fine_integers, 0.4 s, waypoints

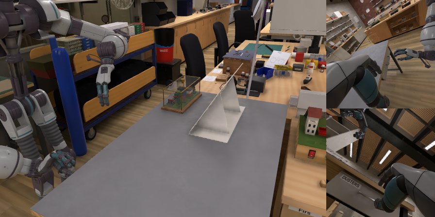R 491 -226 786, 98 -2 -20, 20 0 98, 44, tips 21 26 153, 30 90 154, 6 91 155. L 485 77 1006, 0 0 -100, -51 86 0, 80, tips 21 -8 153, 30 -108 155, 6 -108 154. Base. Camera 1278 -839 1506, -41 80 -44, 90 44 -3
49065,-22570,78571,13692,13408,10918,4394,2088,2609,15306,3025,9028,15445,577,9058,15459,48495,7705,100564,8343,-30268,-54,8000,2085,-766,15319,3012,-10800,15478,582,-10812,15434,0,0,0

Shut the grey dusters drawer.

46369,-23886,80571,14444,14080,10403,5295,2138,2160,15306,3028,9455,15448,575,9446,15462,48491,7747,100623,8298,-30299,-89,7898,2090,-746,15317,2999,-10706,15473,591,-10721,15440,30,-15,-1
